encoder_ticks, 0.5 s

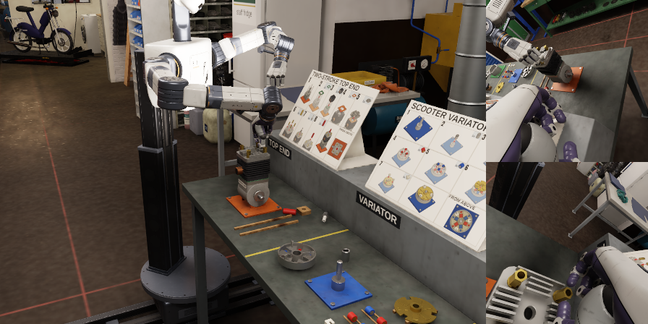R joints 89 50 -95 86 127 -85 -96, 498 -227 215, 1 1 -100, -61 79 0, 11, tips 17 29 106, 18 65 108, 7 43 74, -10 40 66, -22 39 60. L joints 120 63 -112 125 123 -55 -34, 397 153 322, -1 0 -100, -7 100 0, 15, tips 17 -26 106, 17 -68 107, 7 -43 74, -10 -40 66, -22 -40 59. Torso joints 803. Base. Camera 1137 -1717 787, -40 84 -36, 91 43 -1
3057,2618,963,3028,3491,1076,959,11,17,29,106,18,65,108,7,43,74,-10,40,66,-22,39,60,3410,2767,772,3466,3452,1426,1659,15,17,-26,106,17,-68,107,7,-43,74,-10,-40,66,-22,-40,59,803,0,0,2048

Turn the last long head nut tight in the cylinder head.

3132,2439,846,2973,3378,810,396,2,17,33,106,18,60,108,7,43,74,-10,40,66,-21,39,60,3411,2766,773,3465,3454,1426,1660,15,17,-26,106,17,-68,107,6,-43,74,-10,-40,66,-21,-40,59,802,0,0,2048
